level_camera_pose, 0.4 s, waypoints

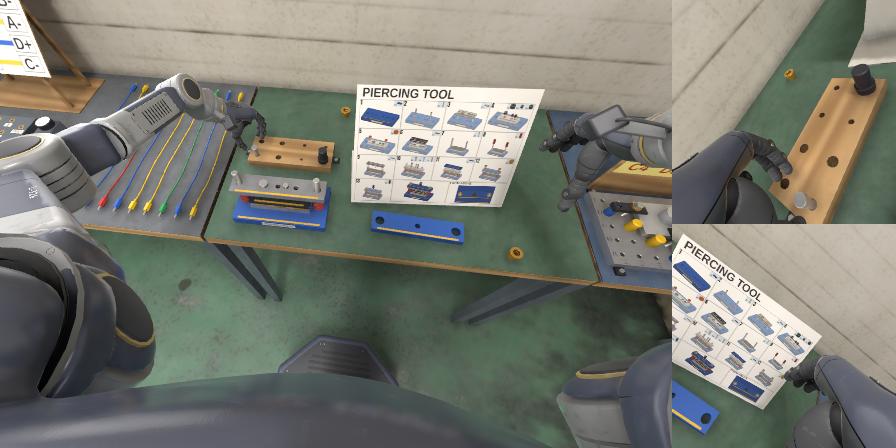R 353 367 287, 0 100 0, 14 0 99, 96, tips 15 -12 123, 21 106 124, 4 106 125, -13 107 122, -28 104 102. L -237 604 589, 0 100 -1, -62 0 -79, 44, tips 15 -17 124, 24 -76 125, 7 -76 125, -10 -40 66, -22 -39 60. Base. Head 8 62. Camera 693, 0 88 47, 100 0 0
R588592322500600500514500599096t500500500i500500500m500500500r500500500l500500500 L441651397500600499438500421044t500500500i500500500m500500500r500500500l500500500 B500500500 E500500

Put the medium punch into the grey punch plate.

L441652397500600500438500421044l501500499
